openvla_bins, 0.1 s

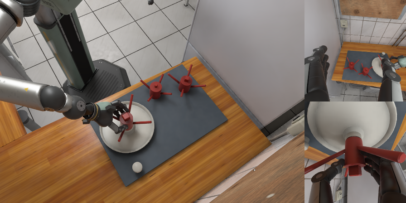R -116 69 912, 57 21 79, -24 -88 41, 46, tips 0 -34 145, 23 21 146, 0 30 147, -23 28 146. L 55 -372 773, 50 86 7, -83 50 -26, 126, tips 0 76 145, 23 -74 147, 0 -74 147, -23 -74 147. Base. Camera 1846, 4 -43 -90

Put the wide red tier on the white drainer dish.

128 128 128 128 128 128 63 128 124 129 128 129 129 128 130 129 128 131 129 128 128 128 128 128 128 255 128 128 128 128 128 128 128 128 128 128 128 128 128 128 128
